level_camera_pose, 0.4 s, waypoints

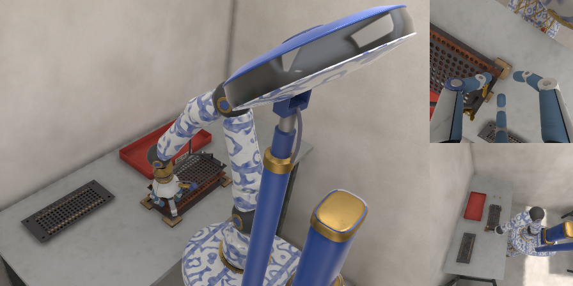R -78 1026 965, 13 98 15, -64 20 -74, 46, tips 0 -28 146, 28 16 146, -28 16 146. Base. Camera 1130, 4 61 79, 100 -7 0
R481757491513598515436520426046t500500500i500500500m500500500 B500500500

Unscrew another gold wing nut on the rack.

R482755499501600502435502424038i494497500m504498500
